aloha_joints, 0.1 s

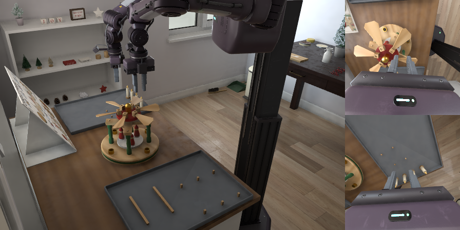R joints 94 42 -123 79 -60 8 -51, 535 -298 170, 0 0 -100, -1 -100 0, 34. L joints 100 13 -112 96 -70 7 -82, 444 14 251, 0 1 -100, -97 -26 0, 22. Torso joints 905. Base. Camera 515 1088 747, -16 -85 -50, -98 18 2
[1.748, 0.220, -1.948, 1.679, -1.224, 0.128, -1.428, 0.20, 1.639, 0.735, -2.145, 1.387, -1.052, 0.136, -0.887, 0.31, 0.905, 0.000, 0.000, 0.000]

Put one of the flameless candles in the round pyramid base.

[1.747, 0.218, -1.948, 1.675, -1.224, 0.129, -1.430, 0.20, 1.637, 0.733, -2.146, 1.383, -1.051, 0.138, -0.889, 0.31, 0.905, -0.007, 0.021, -0.074]
